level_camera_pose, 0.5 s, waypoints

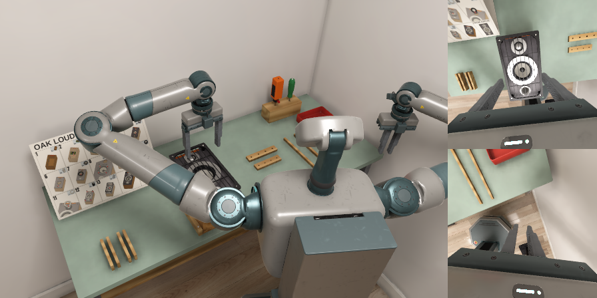R 645 1003 1099, 0 100 0, 100 0 1, 24. L -54 910 994, 0 100 0, 86 0 52, 106. Base. Camera 1990, 1 68 74, 100 -2 0
R661751525500600500600500501024 L486728498500600500586500552106 B500500500

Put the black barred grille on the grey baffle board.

L486725499500600500586500552106
